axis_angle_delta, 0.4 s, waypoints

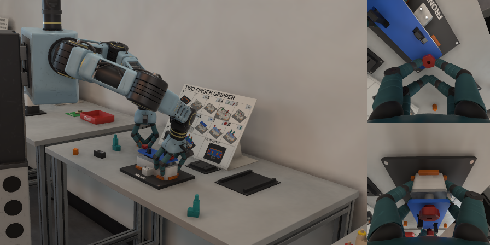R 408 -190 869, -10 33 -94, -95 -30 0, 52, tips 19 -33 131, 19 35 131, -19 35 131, -19 -33 131. L 374 -45 918, 0 0 -100, -93 37 0, 19, tips 19 17 130, 19 -18 130, -19 -5 127, -19 6 127. Base. Camera -195 -1597 1422, 41 88 -25, 91 -42 4

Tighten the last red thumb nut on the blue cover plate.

right position: 0.0 0.0 0.0; rotation: -0.33 -0.21 0.92 0.8; gripper: 3.7; thumb: 0.0 1.9 -0.4; index: 0.2 -3.1 -0.9; middle: 0.2 -3.1 -0.9; ring: 0.2 3.0 -0.9
left position: 1.0 -1.0 0.0; rotation: 0.00 0.00 -1.00 41.1; gripper: 0.4; thumb: 0.0 -1.8 -0.7; index: 0.0 2.9 -1.4; middle: 0.0 1.7 -1.0; ring: 0.0 -1.7 -1.0
base: 0.0 0.0 0.0
